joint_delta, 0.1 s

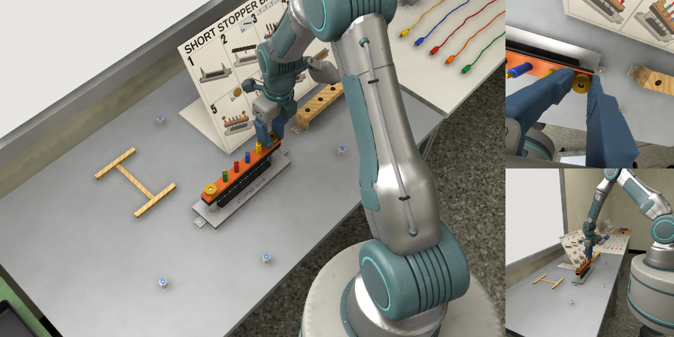R joints 19 41 110 0 28 156, 516 -166 101, 0 0 -100, 9 -100 0, 25. Torso joints 276. Camera -98 416 1187, 43 -36 -82, -64 -77 0

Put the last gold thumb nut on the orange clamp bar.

R499500498501502500510
